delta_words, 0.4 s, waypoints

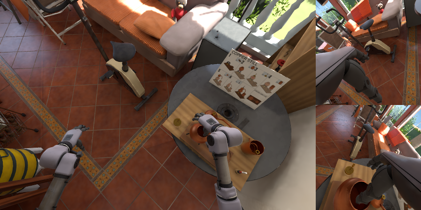R 241 769 166, 0 100 0, -44 -1 90, 88, tips 15 -5 124, 25 98 126, 5 98 125, -15 98 122, -38 93 108. L -420 792 102, 0 100 0, 5 0 -100, 96, tips 15 12 123, 26 -105 124, 5 -106 125, -16 -106 122, -40 -102 103. Base. Camera 1777, 0 93 36, 100 0 0

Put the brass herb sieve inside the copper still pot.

R left 56 down 7 away 51 tipaway 1 ccw 16 tipleft 1 open 1t500500500i500501500m500500500r500499500l499503498 L right 0 tipaway 0 B500500500
